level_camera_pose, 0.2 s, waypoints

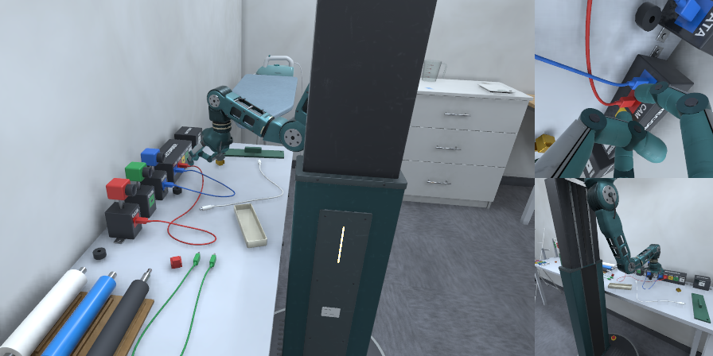R -217 511 1131, -60 78 16, -77 -62 15, 32, tips 0 29 106, 19 11 153, -19 11 153. Base. Camera 596, 2 45 89, 100 -4 0
R446628533440578516423438515032t500500500i500500500m500500500 B500500500

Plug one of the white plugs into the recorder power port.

R453625523433573509426432499032i500500499m499500500
